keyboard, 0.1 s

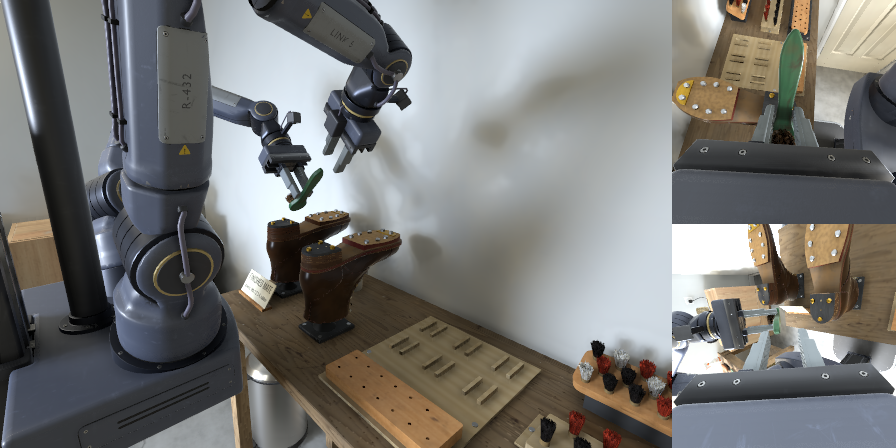R -4 60 707, -33 72 61, 45 69 -57, 36. L -78 143 796, 44 72 -53, -75 -3 -66, 24. Base. Camera 473, 0 27 96, 100 0 0

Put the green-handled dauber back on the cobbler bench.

R> d13 f7 s19 k3 l1 L> f8 w3 i1 q4 j2 x24
